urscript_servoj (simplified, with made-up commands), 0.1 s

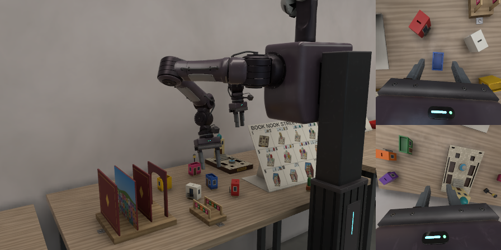R joints 105 17 -122 70 -74 27 -53, 563 -146 211, -11 -3 -99, -24 97 0, 37. L joints 93 41 -121 107 -73 10 143, 347 209 104, -33 6 -94, 19 98 0, 65. Torso joints 790. Base. Camera -687 969 532, 83 -52 -19, -53 -85 -2
right: servoj([1.8345, 0.2930, -2.1278, 1.2155, -1.2983, 0.4666, -0.9293])
right: rq_move(169)
left: servoj([1.6313, 0.7119, -2.1187, 1.8716, -1.2695, 0.1687, 2.4948])
left: rq_move(105)
set_torso([0.790])
set_base([0.000, 0.000, 0.0000])

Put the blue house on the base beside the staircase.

right: servoj([1.8408, 0.3837, -2.1186, 1.2663, -1.3028, 0.4918, -0.6053])
left: servoj([1.6055, 0.6951, -2.1238, 1.8470, -1.2565, 0.1645, 2.5056])
set_torso([0.788])
